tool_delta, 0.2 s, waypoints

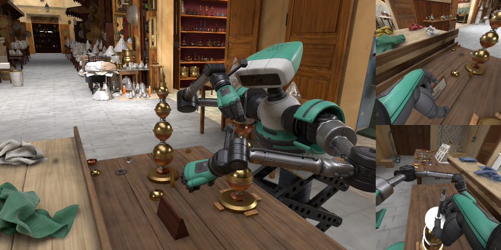R 198 257 925, 49 87 -7, -10 -3 -99, 4, tips 18 34 106, 18 61 108, 7 45 62, -10 43 56, -22 42 51. L 37 417 783, 6 82 57, 100 0 -10, 42, tips 16 -8 125, 15 -86 125, 7 -44 74, -10 -40 66, -21 -39 59. Base. Camera 578, 1 29 96, 100 -2 0

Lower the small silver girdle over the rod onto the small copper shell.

R493500513500500500496t501509495i502490494m500500500r500500500l501500500 L500500500500500501501t500500500i500500500m500500499r500500500l500500500 B500500500
